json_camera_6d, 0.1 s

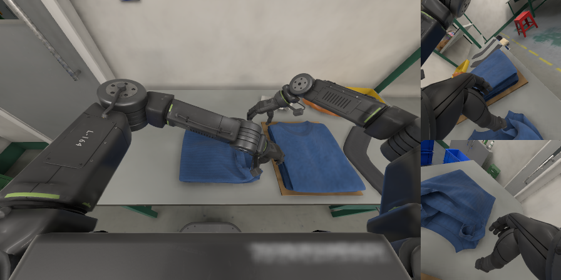R 209 -78 608, 0 58 81, -99 -13 10, 61, tips 12 2 104, 18 75 105, 4 76 105, -10 76 102, -23 76 91. L 201 84 494, 9 56 82, -98 19 -3, 60, tips 13 -3 105, 18 -76 105, 3 -76 106, -11 -76 102, -23 -76 91. Base. Head 0 54. Camera 706, 0 -58 -82
{"right": {"position": [0.209, -0.078, 0.608], "rotation": [-0.164, 0.804, -0.572, -0.987, -0.132, 0.097], "gripper": 0.061, "thumb": [0.012, 0.002, 0.104], "index": [0.018, 0.075, 0.105], "middle": [0.004, 0.076, 0.105], "ring": [-0.010, 0.076, 0.102], "little": [-0.023, 0.076, 0.091]}, "left": {"position": [0.201, 0.084, 0.494], "rotation": [0.177, 0.803, -0.569, -0.980, 0.195, -0.031], "gripper": 0.060, "thumb": [0.013, -0.003, 0.105], "index": [0.018, -0.076, 0.105], "middle": [0.003, -0.076, 0.106], "ring": [-0.011, -0.076, 0.102], "little": [-0.023, -0.076, 0.091]}, "base": [0.000, 0.000, 0.000], "head": [-0.002, 0.951]}

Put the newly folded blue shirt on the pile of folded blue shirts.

{"right": {"position": [0.208, -0.078, 0.608], "rotation": [-0.164, 0.804, -0.572, -0.987, -0.132, 0.097], "gripper": 0.060, "thumb": [0.012, 0.003, 0.104], "index": [0.018, 0.076, 0.105], "middle": [0.004, 0.076, 0.105], "ring": [-0.011, 0.076, 0.103], "little": [-0.024, 0.078, 0.091]}, "left": {"position": [0.199, 0.084, 0.493], "rotation": [0.177, 0.804, -0.568, -0.980, 0.194, -0.031], "gripper": 0.060, "thumb": [0.013, -0.003, 0.105], "index": [0.018, -0.076, 0.105], "middle": [0.003, -0.076, 0.106], "ring": [-0.011, -0.075, 0.103], "little": [-0.024, -0.077, 0.091]}, "base": [-0.004, -0.012, 0.031], "head": [-0.001, 0.951]}
